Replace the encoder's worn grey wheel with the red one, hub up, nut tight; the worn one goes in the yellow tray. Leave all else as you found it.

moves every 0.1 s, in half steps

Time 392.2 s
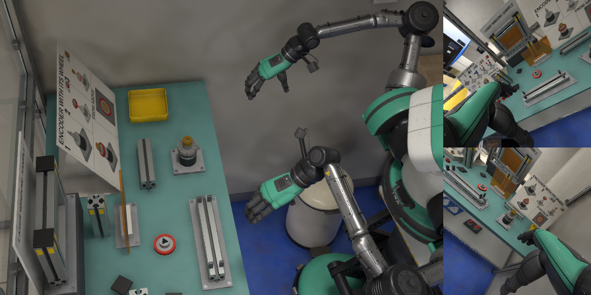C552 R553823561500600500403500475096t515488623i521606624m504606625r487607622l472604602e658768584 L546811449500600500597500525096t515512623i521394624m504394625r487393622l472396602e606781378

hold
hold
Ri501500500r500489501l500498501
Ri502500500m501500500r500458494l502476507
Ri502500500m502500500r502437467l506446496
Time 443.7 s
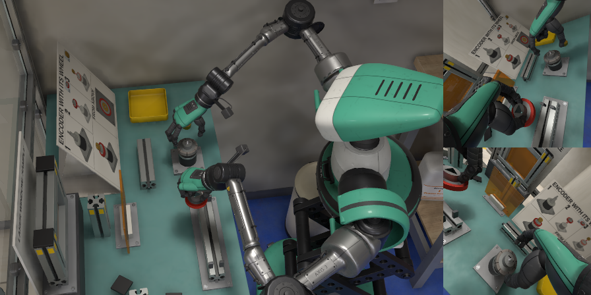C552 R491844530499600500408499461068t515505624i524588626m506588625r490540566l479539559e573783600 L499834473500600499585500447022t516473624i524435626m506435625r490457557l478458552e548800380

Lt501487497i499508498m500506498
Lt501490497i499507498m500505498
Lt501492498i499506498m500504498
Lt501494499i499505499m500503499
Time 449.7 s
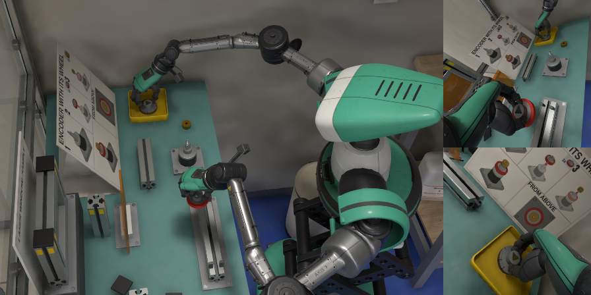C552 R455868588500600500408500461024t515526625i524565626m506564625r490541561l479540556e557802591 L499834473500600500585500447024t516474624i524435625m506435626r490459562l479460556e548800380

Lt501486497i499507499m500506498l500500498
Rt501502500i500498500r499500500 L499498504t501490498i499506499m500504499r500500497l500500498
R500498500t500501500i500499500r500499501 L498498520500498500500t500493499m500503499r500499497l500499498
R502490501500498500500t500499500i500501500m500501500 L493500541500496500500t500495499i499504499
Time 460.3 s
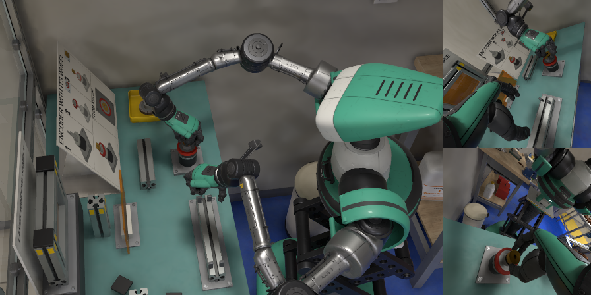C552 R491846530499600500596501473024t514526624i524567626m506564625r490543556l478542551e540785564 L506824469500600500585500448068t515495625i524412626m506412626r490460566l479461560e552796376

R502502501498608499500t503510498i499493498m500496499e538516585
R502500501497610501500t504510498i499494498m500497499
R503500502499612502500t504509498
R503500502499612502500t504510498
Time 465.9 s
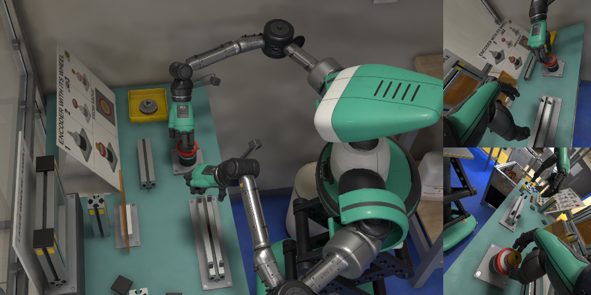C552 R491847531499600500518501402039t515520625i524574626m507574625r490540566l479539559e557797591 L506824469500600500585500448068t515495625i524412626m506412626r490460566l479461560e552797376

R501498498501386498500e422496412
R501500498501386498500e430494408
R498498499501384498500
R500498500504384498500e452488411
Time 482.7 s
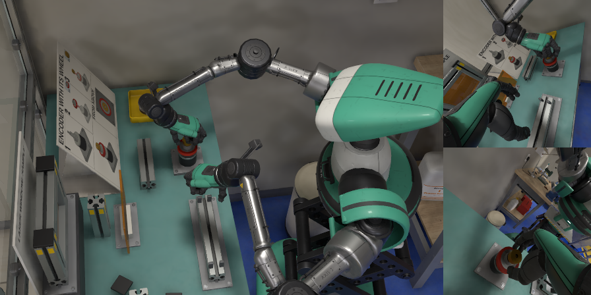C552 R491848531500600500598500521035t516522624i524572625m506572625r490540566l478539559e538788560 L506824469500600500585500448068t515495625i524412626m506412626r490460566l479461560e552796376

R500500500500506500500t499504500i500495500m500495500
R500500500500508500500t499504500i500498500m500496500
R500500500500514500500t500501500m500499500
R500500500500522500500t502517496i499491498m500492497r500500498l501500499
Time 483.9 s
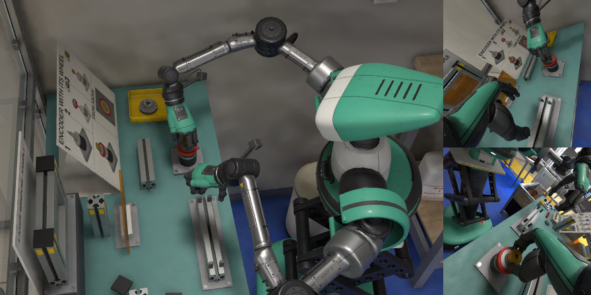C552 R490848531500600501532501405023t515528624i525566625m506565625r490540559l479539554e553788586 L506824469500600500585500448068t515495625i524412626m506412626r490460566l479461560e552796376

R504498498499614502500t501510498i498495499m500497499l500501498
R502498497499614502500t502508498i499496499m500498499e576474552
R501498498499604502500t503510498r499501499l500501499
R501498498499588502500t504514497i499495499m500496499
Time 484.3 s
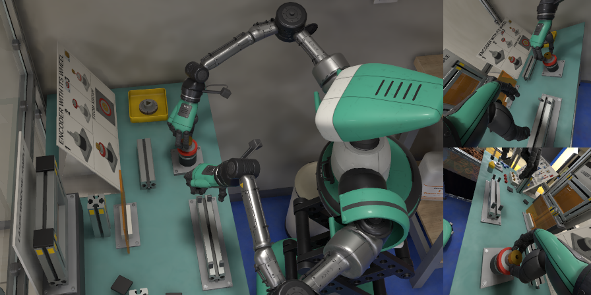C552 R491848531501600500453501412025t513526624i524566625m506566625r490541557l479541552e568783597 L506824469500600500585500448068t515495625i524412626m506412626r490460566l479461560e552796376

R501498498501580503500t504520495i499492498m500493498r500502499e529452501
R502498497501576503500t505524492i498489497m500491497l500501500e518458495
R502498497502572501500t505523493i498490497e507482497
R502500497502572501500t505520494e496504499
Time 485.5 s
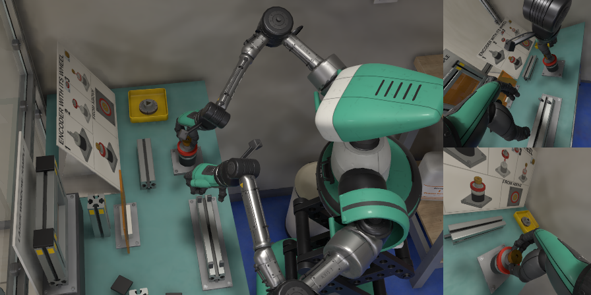C552 R491848531500600498443501582024t515527624i524567626m506566626r490543556l478542551e552775579 L506824469500600500585500448068t515495625i524412626m506412626r490460566l479461560e552796376

R499498497503614499500t503509498i499495498m500496498
R499498497503614499500t503510498i499494499e455514425
R499498497501600498500t503515496i499491498m500493498
R499498497501576498500t503519494i498488497m500491497e479506454
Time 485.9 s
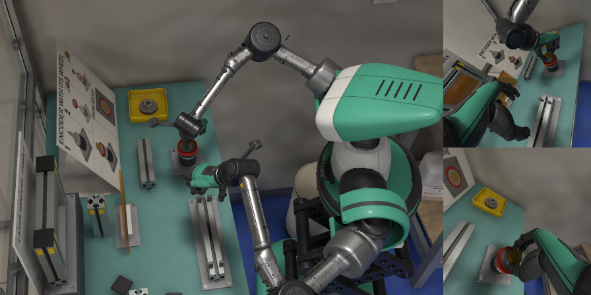C552 R491848531499600499512501599024t515527624i524568626m506566625r490543556l478542551e543777564 L506824469500600500585500448068t515495625i524412626m506412626r490460566l479461560e552796376

R500498500501546498500t503518495
R500496500501520498500t503516495i498489497m500492497
Rt503515496i498490497
Rt502514497i498491498m500494498
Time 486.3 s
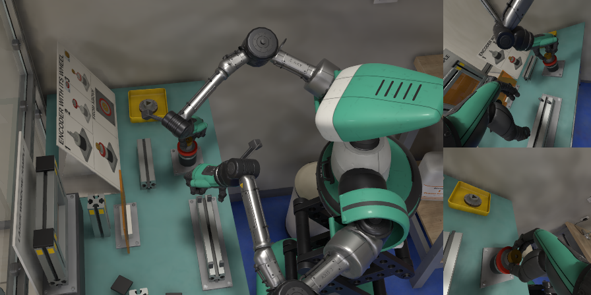C552 R491848530500600500540500592024t516528624i524567626m506566625r490543556l478542551e541777560 L506824469500600500585500448068t515495625i524412626m506412626r490460566l479461560e552796376

Rt502513497
Rt502512497i499492498
Rt501511497i499493498m500495498
R500496500t501509498m500496499
Rt501507498i499494498m500497499
Ri499494499
Rr499500501
Rt501511497i499493498m500495498
Rt501510498i499494499m500496499
R500496500502498501500t500503500i500498500m500499500r500500499
R500496500502494501500t500499500i500501500m500501500r501500499
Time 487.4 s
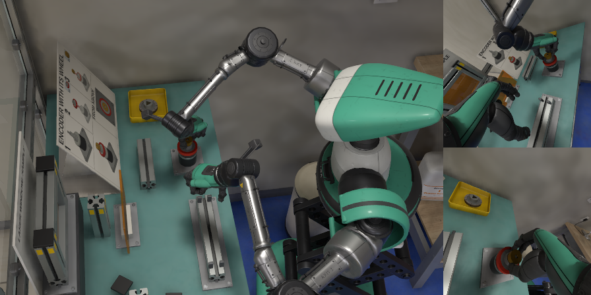C552 R491848531500600500539500592025t516527624i524568626m506566626r490543557l478542551e541777560 L506824469500600500585500448068t515495625i524412626m506412626r490460566l479461560e552796376

R500496500500484500500t500498500i500501500m500501500e504488501
R500498500500470500500t500498500i500502500m500502500
R500500500500438500500t500498500i500503500m500502500
R502500501500408500500t500495500i500506500m500506500r500499501l500499501
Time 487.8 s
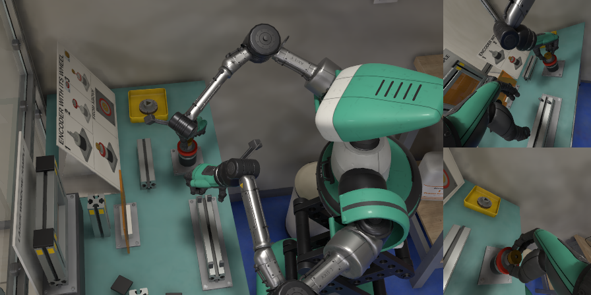C552 R491848531500600500515500599030t515524625i525570626m506569626r491543556l478542551e543774563 L506824469500600500585500448068t515495625i524412626m506412626r490460566l479461560e552796376

R502500501500394500500t500496500i499504499m500505499r500497503e539474556
R502500501500392500500r500498506l500499503
R502500501500390500500m500501500l501498506e552490573
R501500498500390500500e556514585
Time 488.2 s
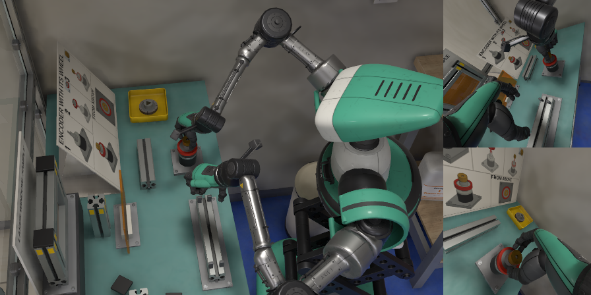C552 R491848531500600500440500580038t515521625i524574625m506574625r491540561l478540555e552771576 L506824469500600500585500448068t515495625i524412626m506412626r490460566l479461560e552796376

R501500498500390500500i500499500r500500502l500500503
R502500501500390500500r499500502l500500502
R502498501498390499500e568556581
R499498502498392499500r500500502
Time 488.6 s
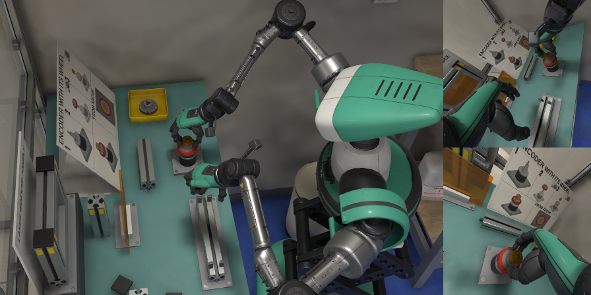C552 R491848530501600501401501512038t515520625i524573625m506574626r490540564l478539559e565779594 L506824469500600500585500448068t515495625i524412626m506412626r490460566l479461560e552796376

R498500503497402501500r500500502
R498500503497410501500
R499500502497416501500
R497500501497418501500
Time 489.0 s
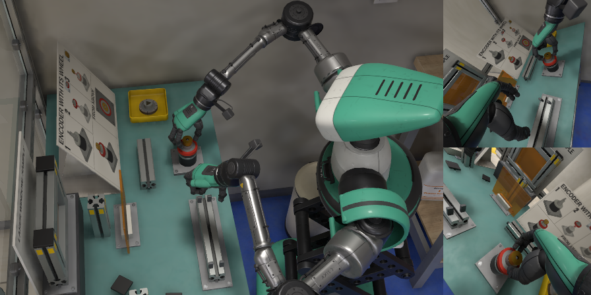C552 R491848530500600501412501452038t515520625i524573625m506574626r490540566l478539559e572786601 L506824469500600500585500448068t515495625i524412626m506412626r490460566l479461560e552796376

R497500501498418499500e486542500 Le500498500
R497500501498412499500e470556491
R500502500498402499500
R500502500498396499500
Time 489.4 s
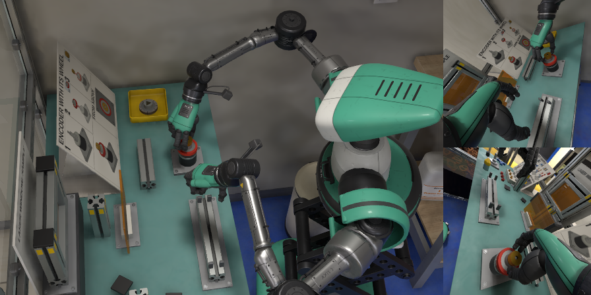C552 R491848531499600501457501410038t515520625i524573625m506574626r490540566l478539559e566795599 L506824469500600500585500448068t515495625i524412626m506412626r490460566l479461560e552796376

R498498499499392497500
R499500497499390497500
R499500497499388497500e425504421
R500500500501388498500
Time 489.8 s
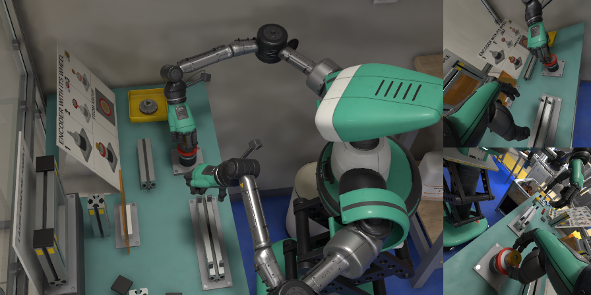C552 R491848531499600500534500406038t515520625i524573625m506574626r490540566l478539559e552798586 L506824469500600500585500448068t515495625i524412626m506412626r490460566l479461560e552796376

R500498500501390498500e435488408
R501500498504390498500
R501498498503390499500e457490419
R501498498503412499500e472484439
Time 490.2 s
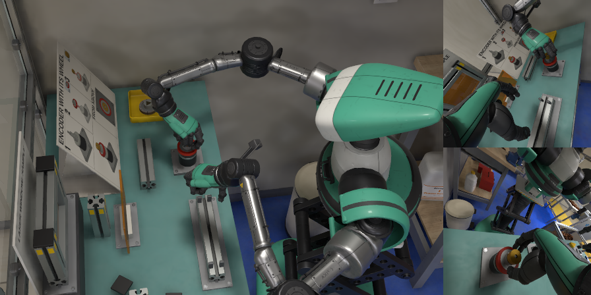C552 R491848530499600499595500469038t515520625i524573625m506574626r490540566l478539559e540796569 L506824469500600500585500448068t515495625i524412626m506412626r490460566l479461560e552796376

R500498500503448499500
R501498503503478499500e493488483
hold
hold
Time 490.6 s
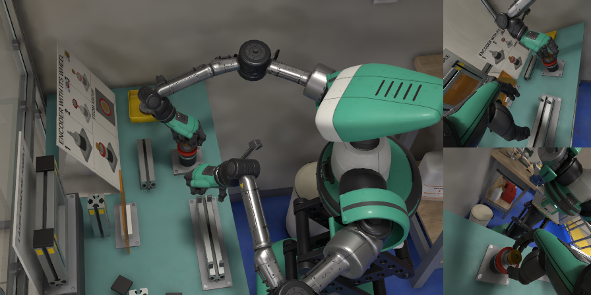C552 R491848531500600499600500492038t515520625i524573625m506574626r490540566l478539559e539794564 L506824469500600500585500448068t515495625i524412626m506412626r490460566l479461560e552796376

hold
hold
hold
hold
R500502500
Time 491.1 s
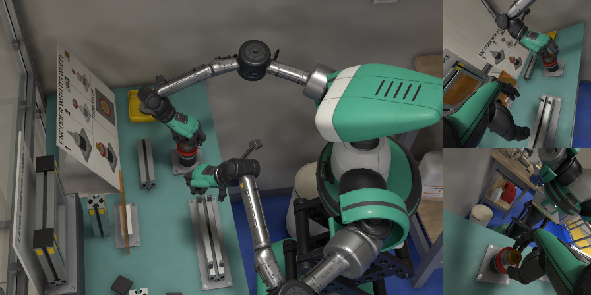C552 R491848531500600500600500492038t515520625i524573625m506574626r490540566l478539559e539794564 L506824469500600500585500448068t515495625i524412626m506412626r490460566l479461560e552796376

hold
hold
Rt500501500m500499500
Rt500505500i500495500m500493500
R501500498500502500500i500490500m500489500
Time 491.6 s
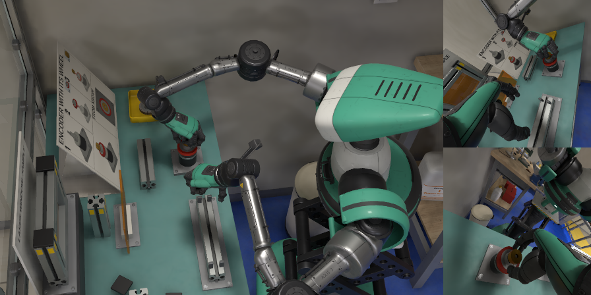C552 R491848531500600500600500492035t515522625i524572625m506572626r490540566l478539559e539794564 L506824469500600500585500448068t515495625i524412626m506412626r490460566l479461560e552796376

R501500498500504500500t500505500i500496500m500494500
R501500498500506500500t500505500i500501500m500499499
R498500499500514500500t500501500i500498500m500498499
R500500500500526500500t502521493i498487497m500487495r500500499l501500499
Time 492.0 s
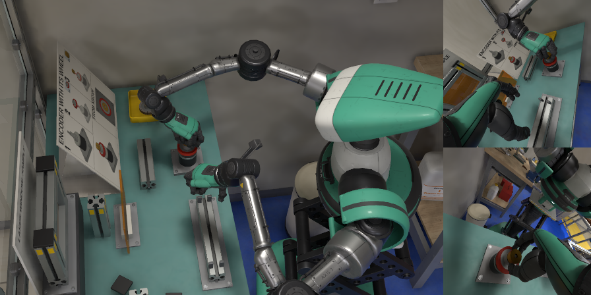C552 R491848530500600500599500484026t515526625i524568626m506566625r490540566l478539559e539794564 L506824469500600500585500448068t515495625i524412626m506412626r490460566l479461560e552796376

R502500501500560500500t505541481i497476492m499477490r500500497l501500497e518498537
R501500503500594500500t508552468i496470487m499473485
R501498503499610502500t507547473i496473489m499478488r500500497
R503498502497614501500t506542479i497474490m501481491r500500497l501500498e561498594
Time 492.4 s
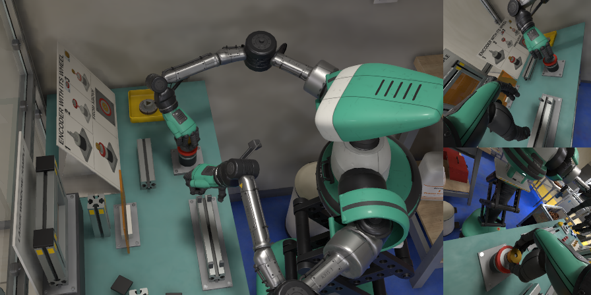C552 R490849530499600501568501427020t514529624i523566625m508562624r490540562l479539556e544795576 L506824469500600500585500448068t515495625i524412626m506412626r490460566l479461560e552796376

R506496502498616499500t505537482i499476491m499483492l501501498
R507494505498616499500t508533486i497482493m496484493r500500497l500500498
R507492505499616502500t513524492i498487496m497489496l500500498e586486579
R509490504498614503500t516514496i498492497m500496498r500501497l500500498e581482566
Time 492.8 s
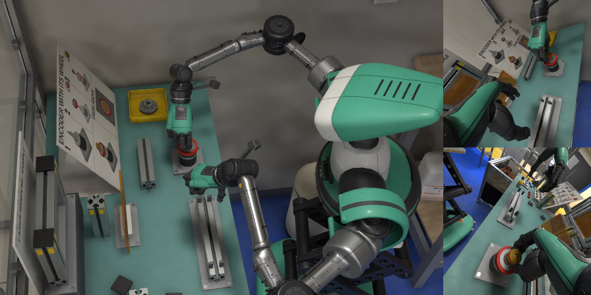C552 R489849531500600502490502400015t507532622i524565625m506559625r490540559l479540553e559793593 L506824469500600500585500448068t515495625i524412626m506412626r490460566l479461560e552796376

R512490501498604503500t516510498i498493498m500498499l500501498e571474549
R511492498497594501500t513506499i498493498m500499499r500501498e555474533
R512490494497588501500t510503500i499494499m499500500r500501499l500501499e541470519 Le499500502
R513492492499584502500t509506499i499492498l500501499e526472508
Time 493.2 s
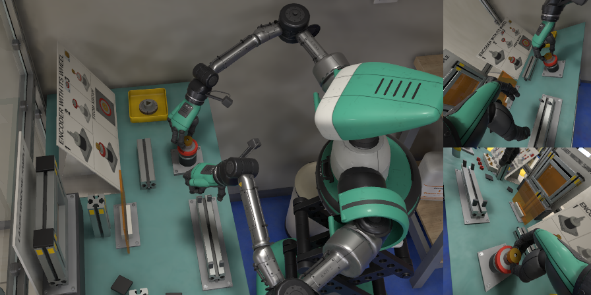C552 R490849532501600500429501429021t512528624i524567626m506561625r490541557l478541552e571788600 L506825470500600500585500448068t515495625i524412626m506412626r490460566l479461560e552796376

R511494491499582502500t510512497i499489497m500497499r499502499e514486505
R507492493500584500500t508518495i498487496m500493497e501504503
R505492493501590503500t507522493i498486496m500490496e481506492
R505492493501596503500e464494478
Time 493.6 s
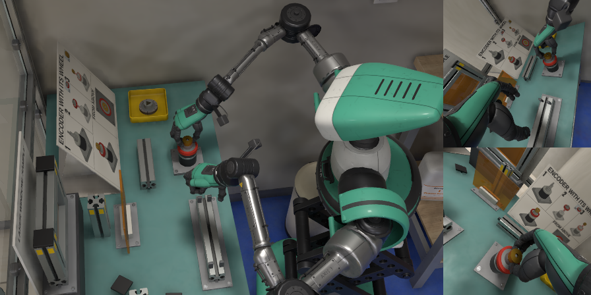C552 R491849532501600500403501476021t515528624i524566626m505563625r490543556l478542551e571787600 L506824470500600500585500448068t515495625i524412626m506412626r490460566l479461560e552796376

R503492492501604503500e443474456
R500492493502608501500e432468443
R500492493502598501500e432472436
R499492494502584501500t506520494m501492497
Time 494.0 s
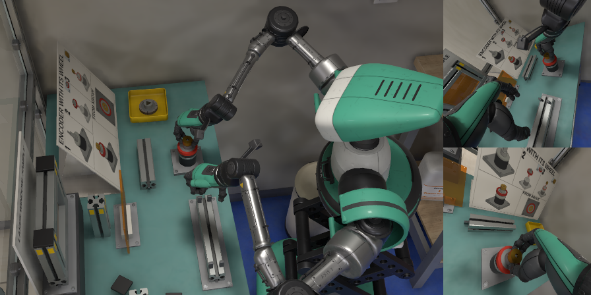C552 R491849532500600499416501554021t515528624i524566626m505562625r490543556l478542551e559783590 L506824469500600500585500448068t515495625i524412626m506412626r490460566l479461560e552796376

R499492494502570501500t506519494i497487496m501493497
R499490494502560501500t506518494i498488496
R499490494502554501500t506517495i498489497m500494498
R497492493502548501500e473492462
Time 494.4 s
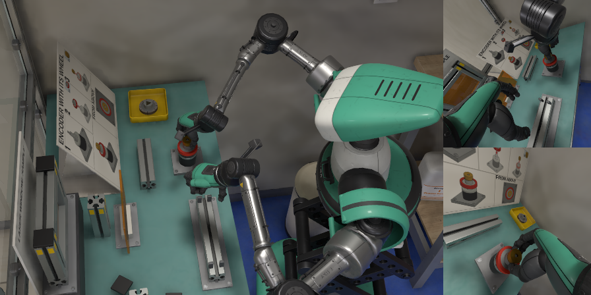C552 R492849531500600500446500584021t515528624i524566626m506562626r490543556l478542551e551782581 L506824469500600500585500448068t515495625i524412626m506412626r490460566l479461560e552796376

R496492495502542501500
R498490496500540500500m500493497
R498492496500540500500
R498492496500538500500e484490467
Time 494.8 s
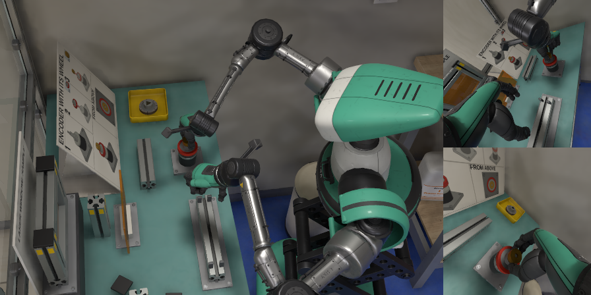C552 R492849531500600500470500595022t516528624i524566626m506562626r490543556l478542551e546783575 L506824469500600500585500448068t515495625i524412626m506412626r490460566l479461560e552796376

R498492496502538501500t506516495m500494497e487482466
R497492498502538501500e487484466
R497492498500538500500t505517495i498488496e489488470
R497490498499538502500t505519494i498487496m500493497e493478471
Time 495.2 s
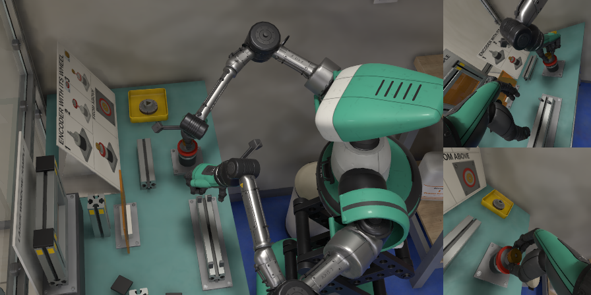C552 R492849531501600500500500600022t516528624i524566626m506562625r490543556l478542551e544780569 L506824469500600500585500448068t515495625i524412626m506412626r490460566l479461560e552796376

R497492498501536503500t505522493i498486495m499491496e492484470
R497490498502534501500t506524492i497485495e493490475
R497490498500528500500e494496481
R498490499500520500500t507525492i497484495e497492486
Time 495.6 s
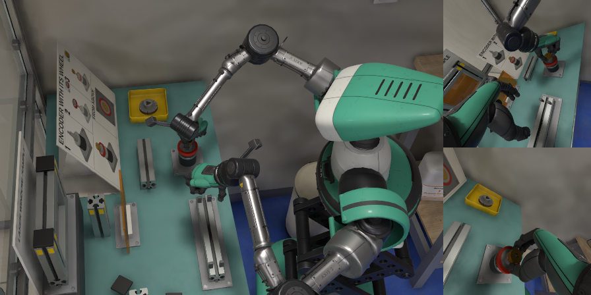C552 R492849530500600500522500598021t514528624i524566626m505562625r490543556l478542551e542778564 L506824469500600500585500448068t515495625i524412626m506412626r490460566l479461560e552796376

Rt507524492i498484495e500494493
R498490499502504501500t507523492i498485495
Rt507521493i498486495m501492497
Rt508520494m501493498
Rt505513496i498491497m500495498
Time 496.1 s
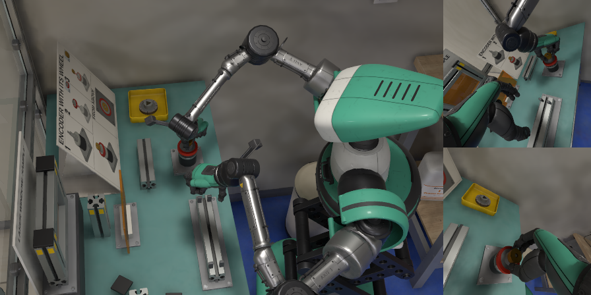C552 R492849530500600500525500597021t515528624i525566626m506562626r490543556l478542551e542777563 L506824469500600500585500448068t515495625i524412626m506412626r490460566l479461560e552796376

R497492501499496502500t501503499i499498499m499499499
R497492501499492502500t500499500i500501500m499500500
R497492501500482500500t500499500i500501500m500501500
R497494501502468501500t500499500i500501500m500501499
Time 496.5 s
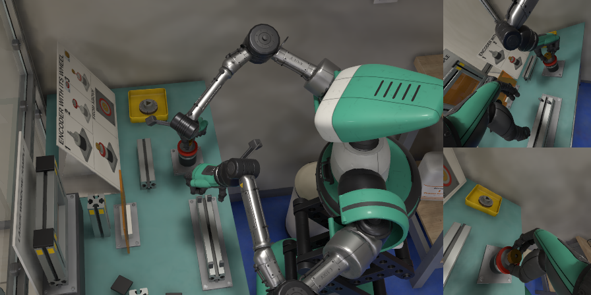C552 R492848531500600500518500598026t514526624i525569626m505565626r490543556l478542551e543777564 L506824469500600500585500448068t515495625i524412626m506412626r490460566l479461560e552796376

R497498501502444501500t500498500i500502500m500502499
R497498501500424500500t501494500i500506500m500507499r500499502l500499501e527478538
R499500502501414498500t501494500m501509499r500498504l501497503
R502498501500422500500t501496500i499502500r500499503l501498505
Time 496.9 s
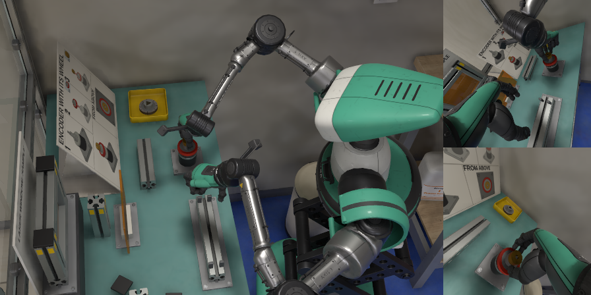C552 R491848531500600500468500595037t515521624i524574626m505572625r490542558l478540552e547773571 L506824469500600500585500448068t515495625i524412626m506412626r490460566l479461560e552796376

R504502501500446500500t500499500m501502500r500499506l500499503
R500500500500472500500l500500502
R500500500500490500500r500499505l500501503
Rr500500502
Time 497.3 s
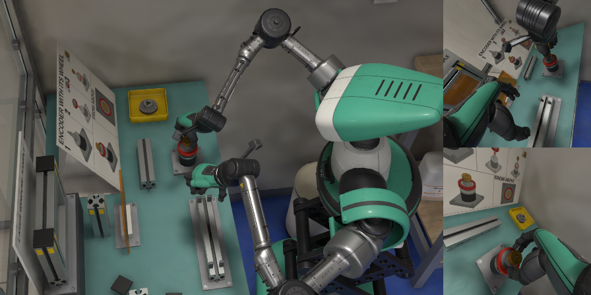C552 R491848531500600500445500583039t515520624i524573626m506574625r490540564l478539556e551773577 L506824469500600500585500448068t515495625i524412626m506412626r490460566l479461560e552796376

Rr500500502l501500502
hold
Rt500504500i500494499m500496500l501499502
R502500501t500510500m500491500
Rt500510500i500494500m500490500l500500501
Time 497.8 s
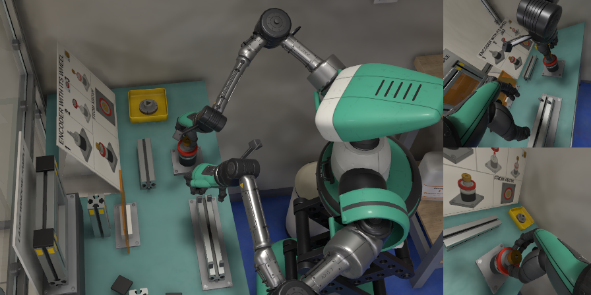C552 R491848531500600500445500583028t515526625i524569625m506568625r490540566l479539560e551773577 L506824469500600500585500448068t515495625i524412626m506412626r490460566l479461560e552796376

R502500501t500504500i500499500m500495500
R502500501500504500500t500504499i500499500m500499499
R502500501500516500500t503526490i498488496m500489494r500500498l500500498e493494485
R501500498500526500500t506545478i497477492m499479490r500500497l501500497
